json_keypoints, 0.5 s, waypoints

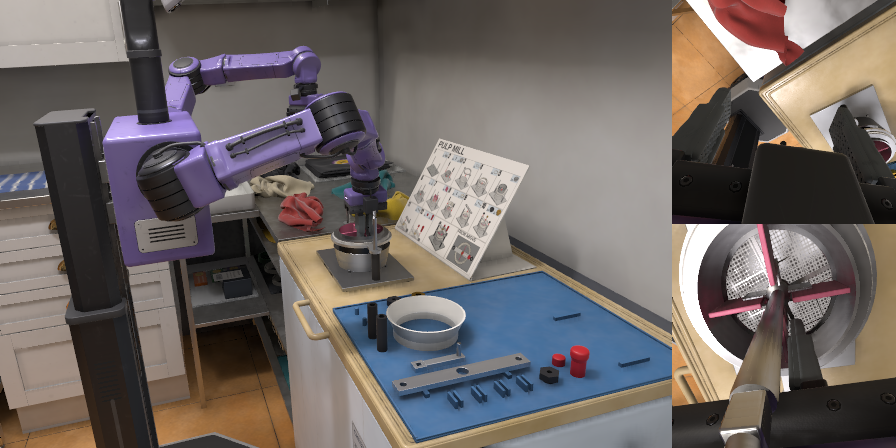R 504 15 99, 0 10 -99, 100 -1 0, 14. L 470 381 292, 0 0 -100, 71 -70 0, 94. Base. Camera 64 -1195 567, 27 91 -32, 95 -30 -5
{"right": {"points": [503.6, 3.0, 218.0, 487.1, 15.7, 98.6, 521.0, 15.2, 98.7]}, "left": {"points": [470.2, 380.7, 412.0, 510.3, 340.5, 291.9, 429.5, 420.9, 292.1]}, "base": [0.0, 0.0, 0.000]}

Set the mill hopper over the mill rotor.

{"right": {"points": [495.8, -8.2, 314.1, 485.0, 4.1, 194.0, 518.6, 0.5, 195.4]}, "left": {"points": [470.3, 380.6, 412.0, 510.4, 340.4, 291.9, 429.6, 420.8, 292.1]}}
